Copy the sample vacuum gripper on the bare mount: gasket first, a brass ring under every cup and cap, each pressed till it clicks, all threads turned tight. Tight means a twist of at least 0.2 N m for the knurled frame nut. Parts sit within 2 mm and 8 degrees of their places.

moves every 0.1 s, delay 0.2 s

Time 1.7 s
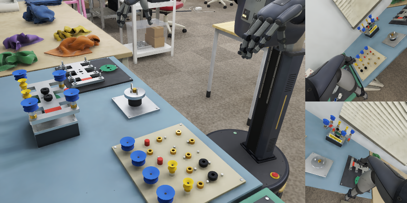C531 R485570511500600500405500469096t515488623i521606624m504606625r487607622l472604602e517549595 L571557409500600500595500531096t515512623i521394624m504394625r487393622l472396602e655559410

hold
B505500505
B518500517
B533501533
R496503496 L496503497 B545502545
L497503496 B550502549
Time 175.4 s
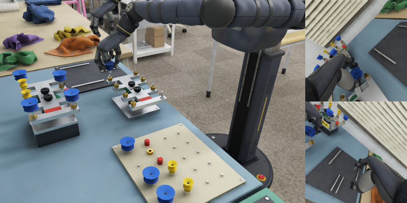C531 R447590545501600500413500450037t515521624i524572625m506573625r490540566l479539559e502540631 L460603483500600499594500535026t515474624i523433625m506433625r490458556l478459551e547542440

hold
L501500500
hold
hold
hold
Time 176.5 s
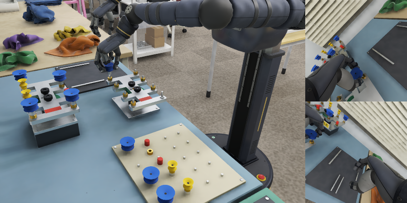C531 R447590545501600500413500450037t515521624i524572625m506573625r490540566l479539559e502540631 L460605485500600500594500535026t515474624i523433625m506433625r490458556l478459551e545543442

L501504500
hold
L500502500
hold
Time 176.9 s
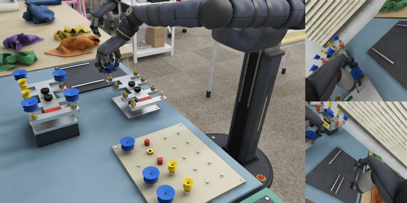C531 R447590545501600500413500450037t515521624i524572625m506573625r490540566l479539559e502540631 L460607485499600500594501535026t515474624i523433625m506433625r490458556l478459551e545544442

hold
hold
L500502500t501493499i500503499m500504499
L500504500t500499500i500501500m500501500
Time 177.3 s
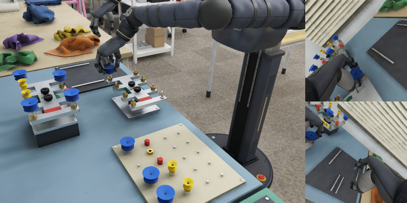C531 R447590545501600500413500450037t515521624i524572625m506573625r490540566l479539559e502540631 L460607485500600500594500535029t515476624i524432625m506432625r490458556l478459551e545544443

Lt500501500i500499500m500499500
Lt500501500i499498500m500498500
Lt500502500i499497500m500497500
L501499500t500507500i500492500m500492500r500500502l500501501
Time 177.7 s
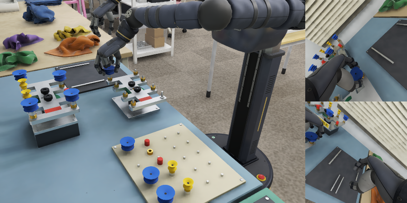C531 R447590545501600500413500450037t515521624i524572625m506573625r490540566l479539559e502540631 L460608485500600500594500535034t515479624i524430625m506430625r490458556l478459551e545545443

L500497500t500509500i500490500m500490500r500500504l501503503
L500494499t500506500r500501503l501502505
L500487500r500502506
L502481500r500501505
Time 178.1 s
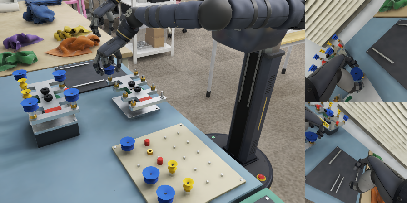C531 R447590545501600500413500450037t515521624i524572625m506573625r490540566l479539559e502540631 L460608485500600500594500535051t514486624i524421625m506420626r490458559l478461553e545544443

L510482503501500499500r500500505l500500502
L518488506r500500502
L518496507r500500501l500500502
L515504505
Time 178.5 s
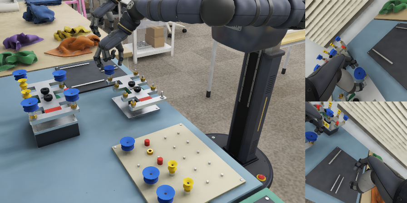C531 R447590545501600500413500450037t515521624i524572625m506573625r490540566l479539559e502540631 L463601486500600501594500535054t514488624i524419625m506418626r490460565l478461557e546541441

L509508503l501500502
L503508501
L500507500e499501501
L501509500e499502501
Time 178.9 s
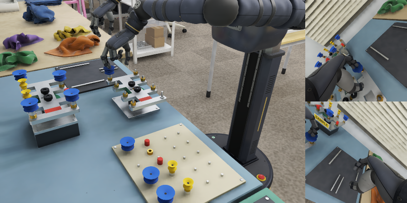C531 R447590545501600500413500450037t515521624i524572625m506573625r490540566l479539559e502540631 L468602487500600501594500535054t514488624i524419625m506419625r490460566l479461559e548540438

L501511500e499503501
L501513500m501500501
L501514500
L501515500
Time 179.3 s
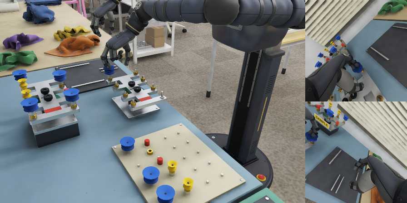C531 R447590545500600500413500450037t515521624i524572625m506573625r490540566l479539559e502540631 L468602487498600500594502535053t514488624i524419625m506419624r490460566l479461560e548540439

Li500499501
L501515500m501499502
hold
Li500498501
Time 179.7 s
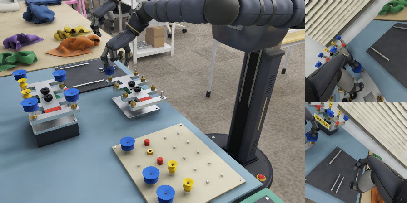C531 R447590545500600500413500450037t515521624i524572625m506573625r490540566l479539559e502540631 L468602487497600500594503535053t514488624i524420625m506419624r490460566l479461560e548540439

hold
Lm501498502
L501513499t501496500i500504500m500503501
L503502494501500497500t501488500i500512500m500512501
L506491485500500499500t500488500
L511490469500497500500t500491500i500506500m500511500
L517495456501495500500t500497500i500503500e522493471
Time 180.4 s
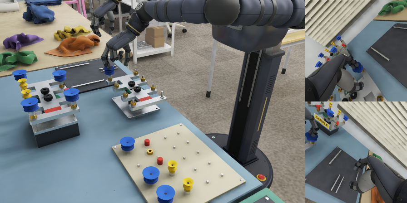C531 R447590545500600500413500450037t515521624i524572625m506573625r490540566l479539559e502540631 L468602487497600500594503535046t515483624i524424626m507421626r490460566l479461560e548540437

L520503450501493499500t500501500
L520507448500492499500t500495499i500505499m500504499l500500499
L519509448500491499500t500498500i500501500m500501500l500499500
L520510449500490499500l500500501e528502474
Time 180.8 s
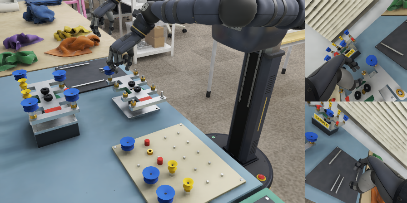C531 R447590545500600500413500450037t515521624i524572625m506573625r490540566l479539559e502540631 L474600470497600500591503541028t515475624i524432626m507432626r490460566l479461560e557538426

L520510449500490499500m500498500l500500501e526502478
L520511449500490499500e527505479
L520514449500490498500e527505481
L519514449500490499500e525505484
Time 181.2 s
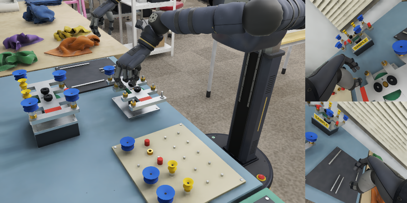C531 R447590545501600500413500450037t515521624i524572625m506573625r490540566l479539559e502540631 L482604447498600500584502554025t515473624i524433626m507433625r490460566l478461560e569539414

L519515450500490499500
L520516450500490499500
L519517451500491499500
L518518452500492500500e522508490
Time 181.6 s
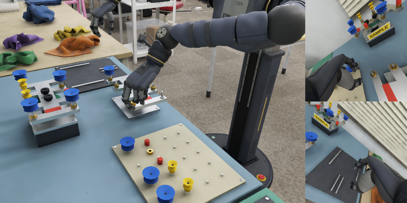C531 R447590545501600500413500450037t515521624i524572625m506573625r490540566l479539559e502540631 L491611425500600500575500566026t515474624i524433626m507432625r490460566l478461560e581542406

L516519458500493500500e517505493
L513520467500495500500
L508519480500497500500
L504517491500498500500
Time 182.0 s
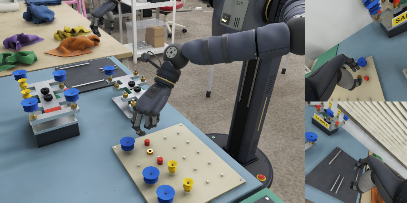C531 R447590545500600500413500450037t515521624i524572625m506573625r490540566l479539559e502540631 L498618404500600500567500575026t515474624i524433626m507432625r490460566l478461560e590546402

L501511497
hold
hold
hold
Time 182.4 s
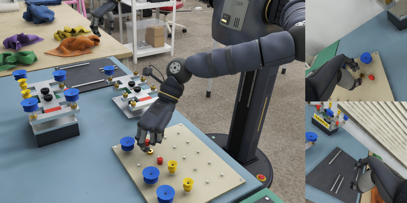C531 R447590545501600500413500450037t515521624i524572625m506573625r490540566l479539559e502540631 L501625399500600501564499577026t515474624i524433626m507432625r490460566l478461560e591549401

hold
L500508501
L500516501499500500500
L501517500
L501513500
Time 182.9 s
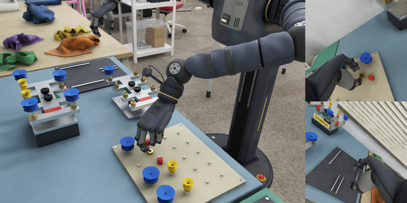C531 R447590545501600500413500450037t515521624i524572625m506573625r490540566l479539559e502540631 L500627399500600501564500577026t515474624i524433626m507432625r490460566l478461560e591550401

L501508500
hold
L500502500
hold
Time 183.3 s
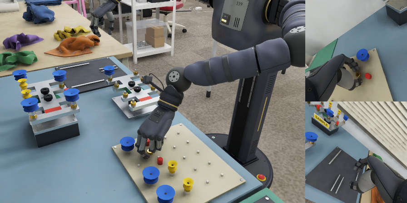C531 R447590545500600500413500450037t515521624i524572625m506573625r490540566l479539559e502540631 L501632399500600500564500577026t515474624i524433626m507432625r490460566l478461560e590553401

Lt500495500i500505500m500504500
Li500506500m500505500
Lt500494500i500506500m500505500
Lt500495500i500506500m500505500
Lt500494500i500506500m500505500
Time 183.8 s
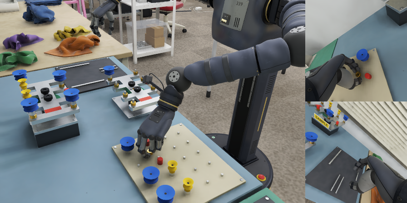C531 R447590545500600500413500450037t515521624i524572625m506573625r490540566l479539559e502540631 L501632399500600500564500577019t515471625i524438626m507436625r490460566l478461560e590553402

Lt501493500i500507500m500505500
Lt501497499i500507499m500505500
Lt501493498i499503499m500502499l501500499
Lt501489497i499503498m499503498r500500497l501500497
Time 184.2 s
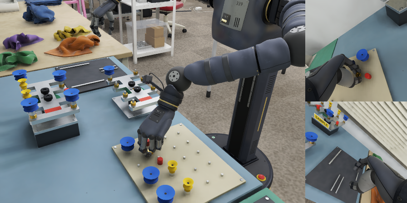C531 R447590545500600500413500450037t515521624i524572625m506573625r490540566l479539559e502540631 L501632399500600500564500577012t514469626i524444626m507441626r490460566l478461560e590553402

Lt501487497
Lt501487496i499504498m500504498r500500497l501500497
L500501499t501488497m500505498r500500497l501500497
L500498499i499505499
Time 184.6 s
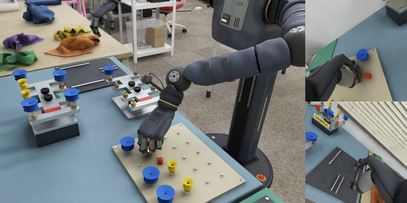C531 R447590545500600500413500450037t515521624i524572625m506573625r490540566l479539559e502540631 L501632399500600500564500577010t515467625i524444626m506441625r490460563l479461557e590553402

L500495499r500500497l500500498
L500492501i498506498r500499497l500500498
L502488507500501500500
L503485514r500499498l500499498e502490498
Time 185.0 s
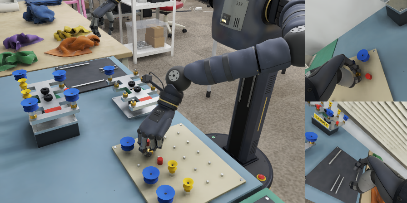C531 R447590545501600500413500450037t515521624i524572625m506573625r490540566l479539559e502540631 L501631399500600500564500577009t515467625i525444626m506441626r490460560l479461554e590553401

L504481526500503500500e501486500
L506479537500505500500
L507478544500507500500i499505498r500499499l500499499
L507477547501507500500
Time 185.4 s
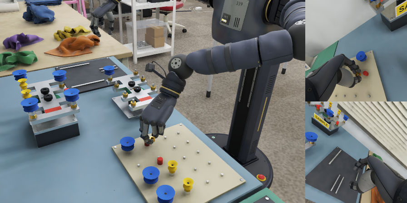C531 R447590545501600500413500450037t515521624i524572625m506573625r490540566l479539559e502540631 L502624407500600500567500574009t514467625i524444626m506441626r490459557l479460552e591549401

L508478548501508499500
L508480548500508499500r499499499l500499499e491488504
L507482548500508500500e487488506
L507484547501507500500e487489506
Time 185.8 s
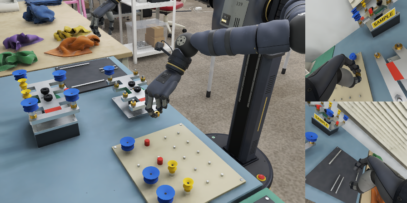C531 R447590545501600500413500450037t515521624i524572625m506573625r490540566l479539559e502541631 L506614428500600500575500567009t514467625i524444626m506441626r490458557l478459551e591545401

L507487542501506499500
L506490535500504499500
L504496525500502500500
L503501516
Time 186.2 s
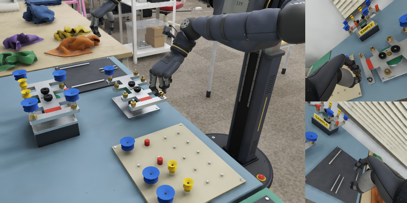C531 R447590545501600500413500450037t515521624i524572625m506573625r490540566l479539559e502540631 L509608447500600500581500559009t514467625i524444626m506441626r489457556l478458551e585540404

L502503508501501500500
hold
hold
hold
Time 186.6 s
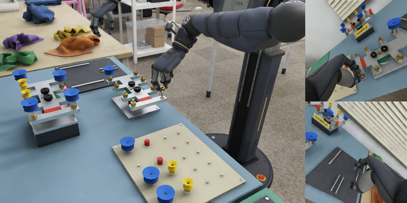C531 R447590545501600500413500450037t515521624i524572625m506573625r490540566l479539559e502540631 L510608453500600500582500558009t514467625i524444626m506441626r489457556l478458551e581540406

hold
L500501500
L500502501
L500504502
L500505501m500507497r500499500
L500505500
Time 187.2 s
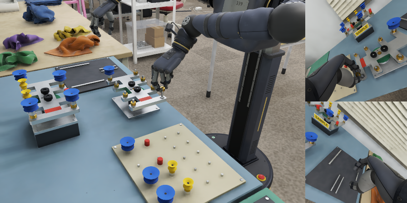C531 R447590545501600500413500450037t515521624i524572625m506573625r490540566l479539559e502540631 L510608453500600501582500558009t514467625i524444626m506441626r489457556l478458551e581540406

L500505500
L500506500
L500506500
L501505500
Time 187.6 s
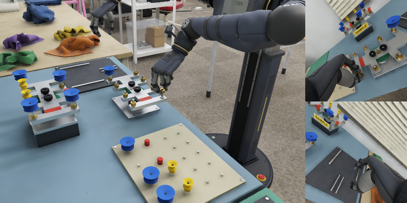C531 R447590545501600500413500450037t515521624i524572625m506573625r490540566l479539559e502540631 L510610453500600501582500558009t514467625i524444626m507441626r490457556l478458551e580542406

L501505500
L500505500
L500506500
L500504500
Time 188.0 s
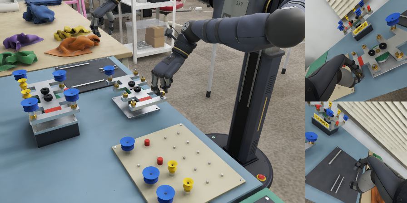C531 R447590545501600500413500450037t515521624i524572625m506573625r490540566l479539559e502540631 L510613453500600501582500558009t514467625i524444626m507441626r490457556l478458551e580543406

hold
hold
Lt501492498i499503499m500505498
Lt500497499i500501499m500502499
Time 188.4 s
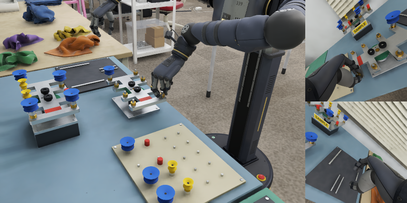C531 R447590545501600500413500450037t515521624i524572625m506573625r490540566l479539559e502540631 L510614453500600501582500558009t514467625i524444626m507441625r490457556l478458551e580544406

Lt500501500i500499500m500499500
Lt500502500i500498500m500498500
Lt500503500i500497500m500497500
Lt500504500i500496500m500496500
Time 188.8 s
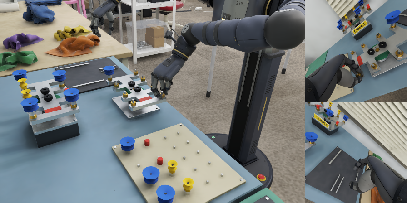C531 R447590545501600500413500450037t515521624i524572625m506573625r490540566l479539559e502540631 L510614453500600501582500558012t514469625i524443626m507440626r490457556l478458551e580544406

Lt500506500i500490500m500492500r500502503l501502504
Lt501503499i500492500m500495500r500501503l500501503
Lr500502506l501502505
Lr500501503
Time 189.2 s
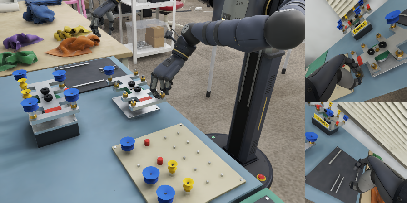C531 R447590545501600500413500450037t515521624i524572625m506573625r490540566l479539559e502540631 L510614453500600501582500558024t514474625i524436625m507433626r490458558l478459553e580544406

L500499500r500500502l500500502
Lr500500502l500500502
L500497500
L500490498r500500502e502490500
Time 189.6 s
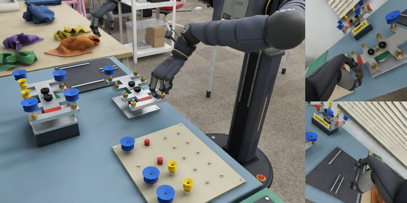C531 R447590545501600500413500450037t515521624i524572625m506573625r490540566l479539559e502540631 L510614453500600501582500558026t515474624i524433625m507432626r490459562l478460556e580544406

L500483492r500500502l501500502
L500485476500501500500
L500491460500502499500
L500499450500503500500r500501501
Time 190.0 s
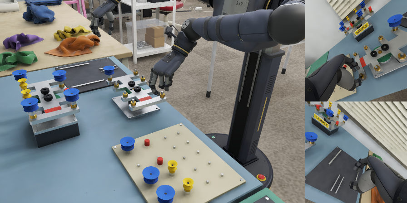C531 R447590545501600500413500450037t515521624i524572625m506573625r490540566l479539559e502540631 L510609451500600501582500557026t515474624i524433625m507432626r490459565l479461559e581541406

L499504447500504500500e534502488
L499507446499504500500e530502491
L499508447499505500500e526505493
L499510448500505500500e524506494
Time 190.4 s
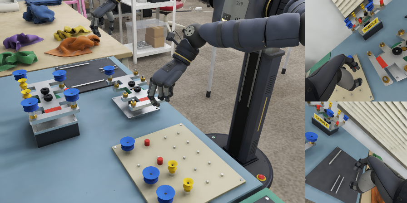C531 R447590544501600500413500450037t515521624i524572625m506573625r490540566l479539559e502540631 L509609429501600501585499553026t515474624i524433625m507432626r490460566l479461559e595541400

L499512448500504501500e518506496
L500514449500504501500e514508497
L500515452500504500500e509508498
L499517458499503500500e504508499
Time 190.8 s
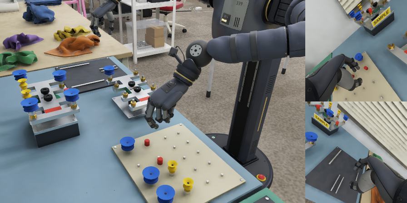C531 R447590545500600500413500450037t515521624i524572625m506573625r490540566l479539559e502540631 L508614406501600500588499547026t515474624i524433625m507432626r490460566l479461559e605543398

L499518467499503501500e499506500
L500518481e498507500
L500516492
L500509498500500500500
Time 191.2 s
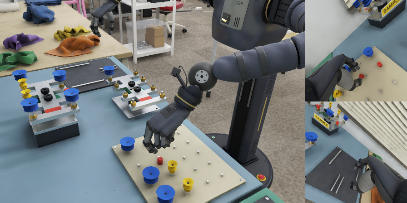C531 R447590545501600500413500450037t515521624i524572625m506573625r490540566l479539559e502540631 L508622390500600500590500543026t515474624i524433625m507432626r490460566l479461559e606546397

hold
hold
hold
hold
L500509500
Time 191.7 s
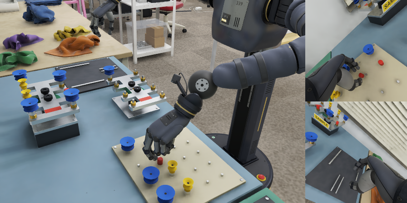C531 R447590545501600500413500450037t515521624i524572625m506573625r490540566l479539559e502540631 L508625389500600500590500543026t515474624i524433625m507432626r490460566l479461559e606548397

L500517500
L499518499
L499514499
L500508500
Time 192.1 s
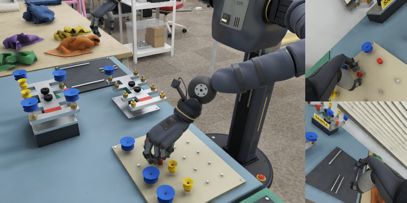C531 R447590545501600500413500450037t515521624i524572625m506573625r490540566l479539559e502540631 L508630389500600500590500543026t515474624i524433625m507432626r490460566l479461559e605550397

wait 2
Li499500500
Lt500497500i499504500m500504500
Lt500496500i500505500m500505500
Li500505500m500505500
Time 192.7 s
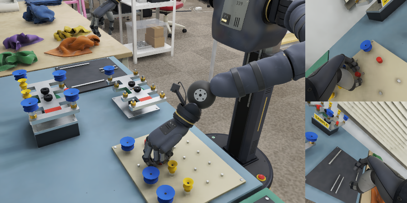C531 R447590545500600500413500450037t515521624i524572625m506573625r490540566l479539559e502540631 L508632388500600500590500543026t515474624i524433625m507433625r490460566l479461559e604552398

Lt500496500i500505500m500505500
Lt500496500i500505500m500505500
Lt500496500i500506500m500505500
Lt500496500i500506500m500505500
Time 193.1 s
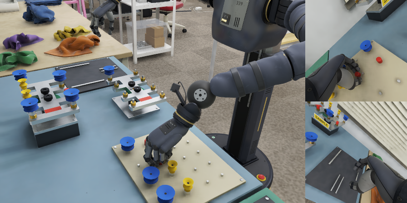C531 R447590545500600500413500450037t515521624i524572625m506573625r490540566l479539559e502540631 L508632389500600500590500543017t515471624i524438626m507439625r490460566l479461559e604552398

Lt500501500i500506500m500501500
Li500507500
Lt500495499i499503499m499503499
Lt501488497i499503498m499505498r500500498l500500498
